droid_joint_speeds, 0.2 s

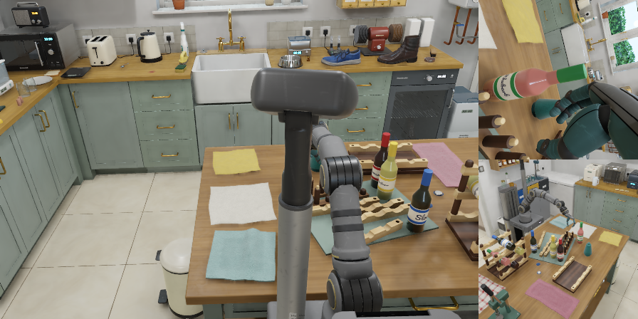R joints -5 32 -6 73 -11 29 -15, 668 -16 193, 19 -38 -91, 95 29 8, 32, tips 13 17 105, 20 61 105, 6 62 106. Torso joints 579. Base. Camera -539 232 908, 86 2 -51, 0 -100 -4

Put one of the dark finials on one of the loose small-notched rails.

[0.58, 0.05, 0.36, 0.17, 0.60, 0.00, -0.24, 0.60, 0.000, 0.000, 0.000, 0.000, 0.000, 0.000, 0.000, 0.000, 0.000, 0.000, 0.000, 0.000, 0.00]
